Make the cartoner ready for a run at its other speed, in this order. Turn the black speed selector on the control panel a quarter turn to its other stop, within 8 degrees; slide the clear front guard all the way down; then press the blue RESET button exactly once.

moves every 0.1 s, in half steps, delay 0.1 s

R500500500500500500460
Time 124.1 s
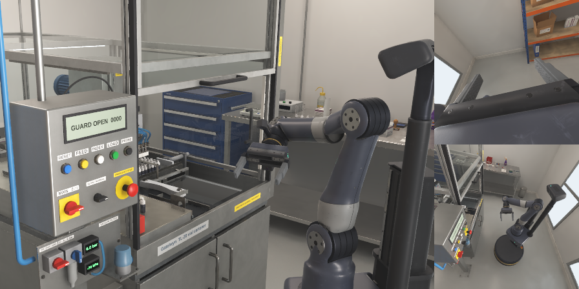C515 R530608566462541417409502542110e594560547

R496502500504498500460
R489506499512498502460
R476512499525494504460
R465520497539488507460
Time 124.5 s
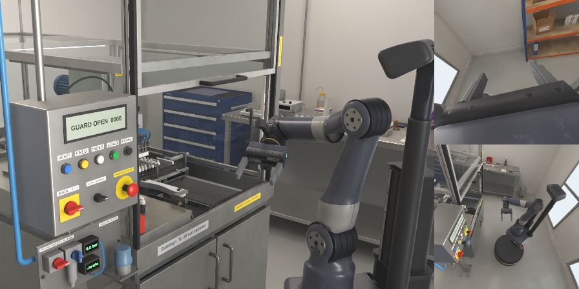C515 R529609566463546419409498541084e594560547

R454526496552482509460
R447528497561474510500
R445526498563466509500
R444524500562462508500
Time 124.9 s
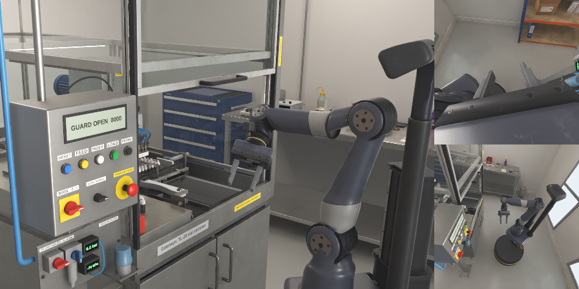C515 R519615565471573437404479520048e599560549

R446524499560458507500
R448522500559456504500
R445520500558454501500
R445520500555454502500
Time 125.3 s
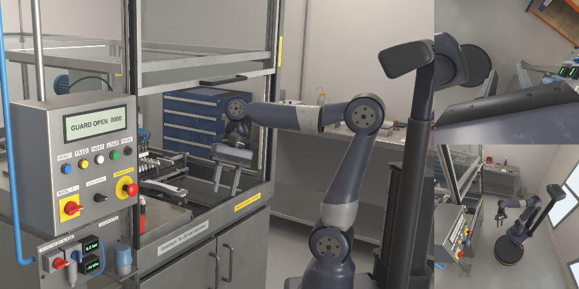C515 R507619565483593468405476478040e597559557

R444518502555454502500
R443516501557454503500
R441514500557454503500
R438512501557452503500
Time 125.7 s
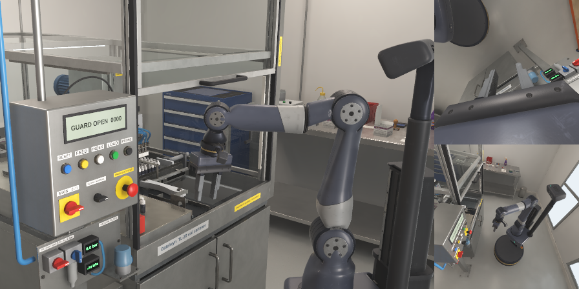C515 R495623565487599505420493440040e587558562

R436508500557454503500
R436506500559454504500
R437502498559454504500
R437500498558456501500
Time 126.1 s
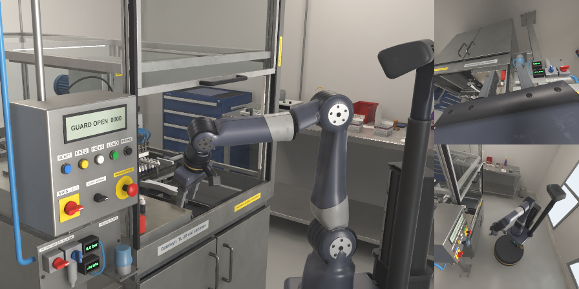C515 R481624565477588541445523419040e576559560

R438500497558456501500
R437498496558456501500
R438498494561456501500
R437498491562458499500
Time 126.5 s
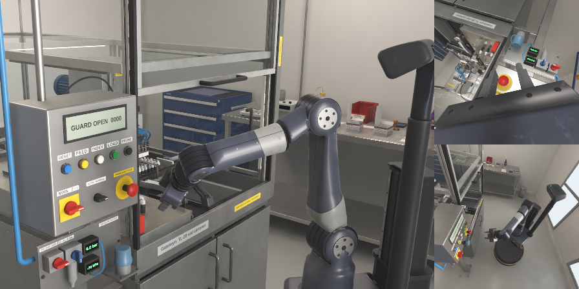C515 R467624564459565564471558424040e566560555

R436496489562460499500
R439496488562460499500
R438496485562460499500
R438494481562460499500
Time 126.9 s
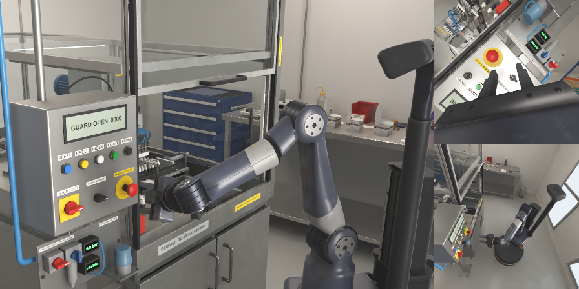C515 R453624561439532572492588453040e556563549

R442494481557462499500
R452496484550466499500
R464496487538474500500
R477498492525484500500
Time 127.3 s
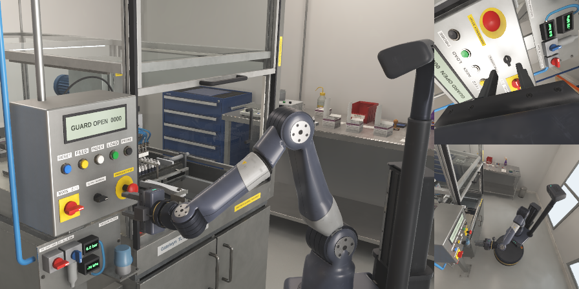C515 R441623556421506561500600491040e548567546

R488498496513492500500
hold
hold
hold
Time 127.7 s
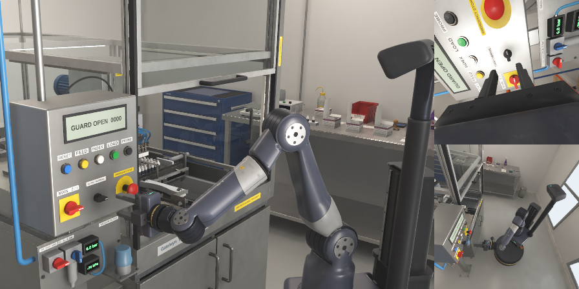C515 R439623555418500557500600500040e545569546

hold
R503498504
R502496505
R502496505
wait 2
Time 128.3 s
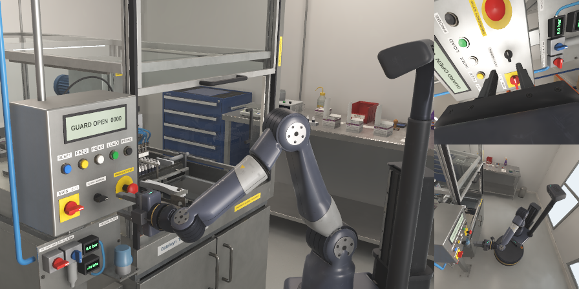C515 R439622556418500558500600500040e546568546

R501498503500500500485
R494500508
R485502515
R472504528
R460506537
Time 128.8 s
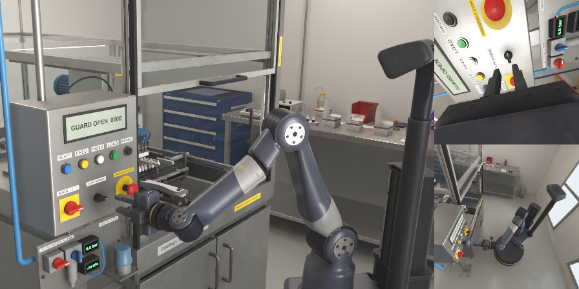C515 R437622557418500558500600500025e545569547

R456508540
R458504537
R466502530
R474500523
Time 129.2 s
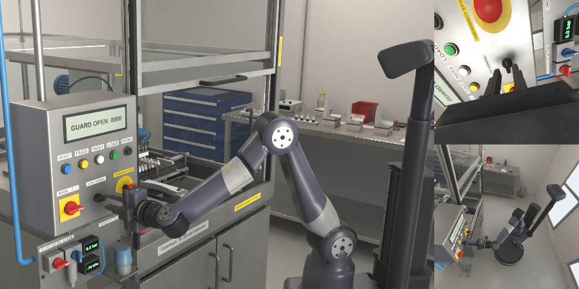C515 R428624565418500558500600500025e538572549

R483500516
R490498510
hold
hold
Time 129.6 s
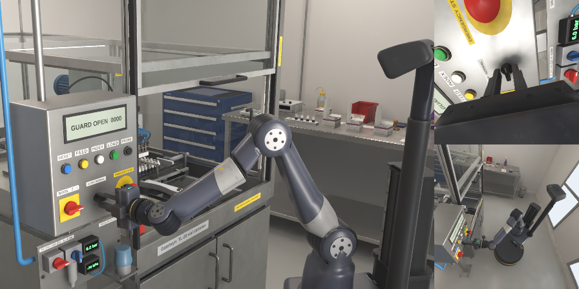C515 R423624569418500558500600500025e536573550

R502500501499500502475
hold
hold
hold
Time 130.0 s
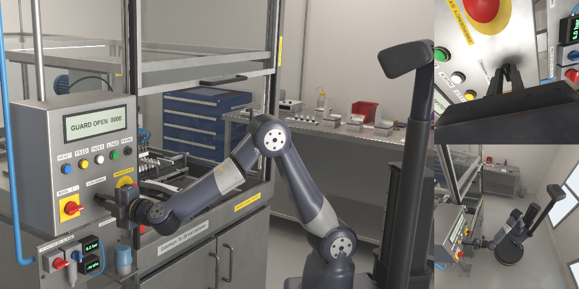C515 R423624569418500558500600500013e535573550

hold
hold
hold
hold
R502498501513500489500
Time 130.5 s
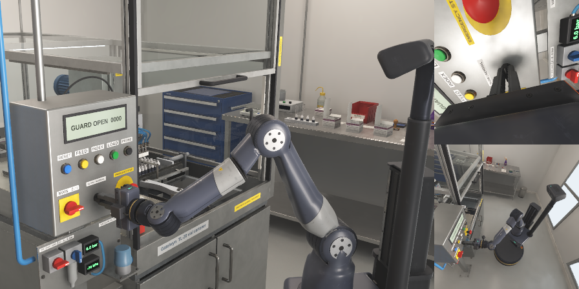C515 R423624569418499558499600500009e535574550

R502498501531500476500
R502498501550500461500
R502498501567498450500
R502498501577498444500
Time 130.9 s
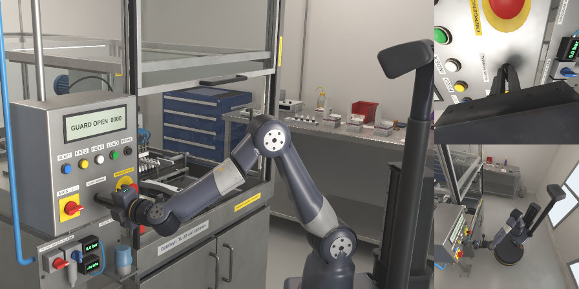C515 R423624569418499558519594528009e535574550

R502498501582498439500
R502500501579498440500
R504500502578498442500
R504500502570498449500
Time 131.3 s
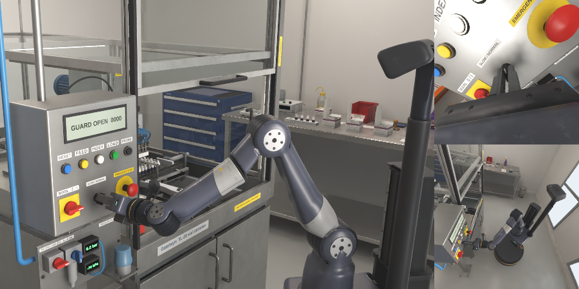C515 R423624569418499558551546573009e535574550

R504500502557500456500
R504500502541500470500
R504500502524500481500
R504500502510500490500
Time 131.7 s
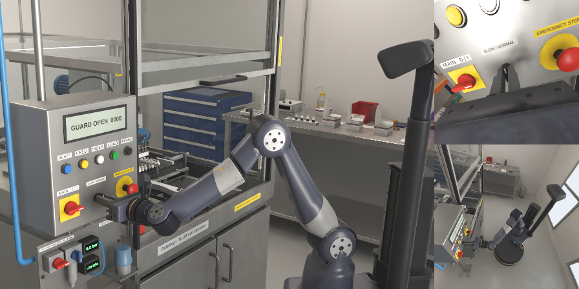C515 R423624568418499558558502582009e535574550

hold
hold
R504500502502500496519
hold
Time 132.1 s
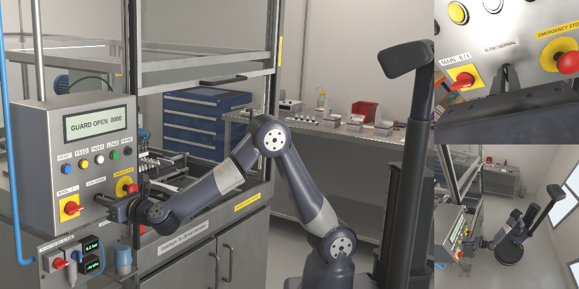C515 R423624568418500558558499582010e535573550

hold
R504498502
R504498500
R513498493
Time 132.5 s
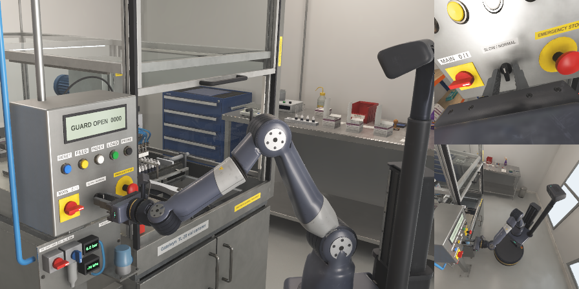C515 R423624569418500558558498582028e536573550

R523498487
R538496484496502498500
R550494483488506496514
R557488494477514492500
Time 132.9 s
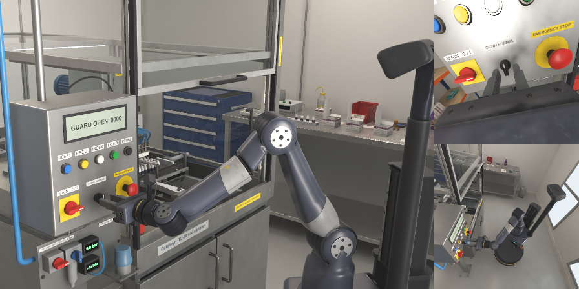C515 R429624566419502558558499581028e539571550

R561484510465522488500
R562478528454528485500
R565472544446532483500
R568466559443534483500
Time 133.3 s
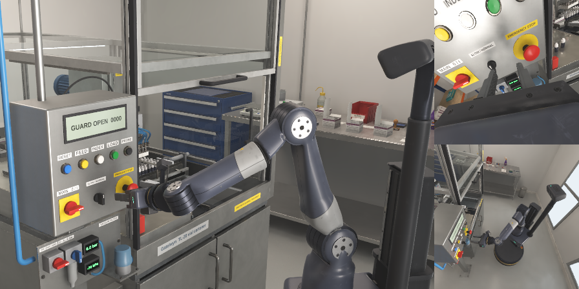C515 R442620569431527567572514568042e550565551

R571462567443536483500
R572456574446536487500
R571452579451534490500
R572448586456534493500
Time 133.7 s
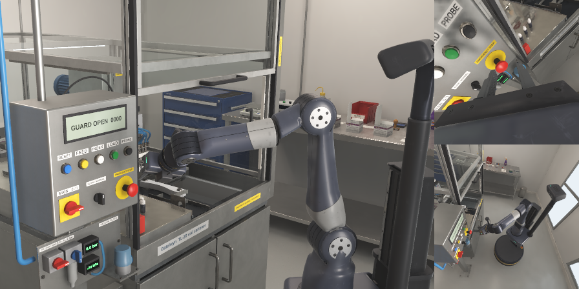C515 R457612584452561564588528539042e564560558

R569448587464530495500
R566446589470528497500
R565444591475528500500
R565442591480526503500
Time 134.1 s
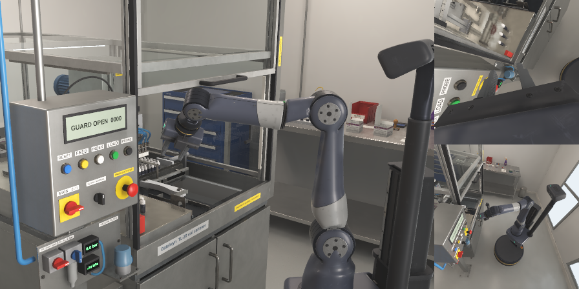C515 R472600602467577554594532511042e573559563

R564440593484526505500
R564438593486524509500
R560440591490524510500
R560440591493524512500
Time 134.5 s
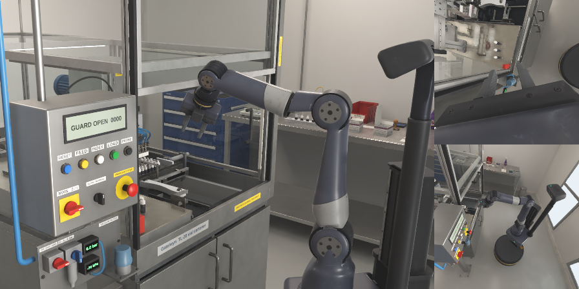C515 R486587622472582549592537490042e578558564

R559440593495522513500
R559438594497522514500
R558438596499522515500
R558440599500522518500
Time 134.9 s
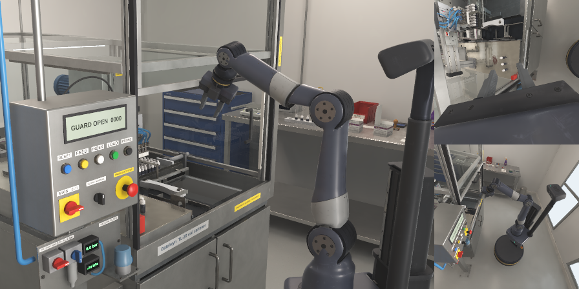C515 R498574642472582551585546474042e578558567

R557442598500520521500
R555442602505518521500
R550444606507518522500
R544450609510516524500
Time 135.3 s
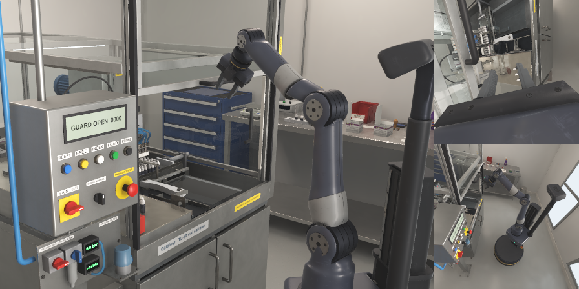C515 R510562663467577556573558463042e575559573

R540456612513516523500
R531464603514514521500
R523470594513512518500
R514480568510508515500
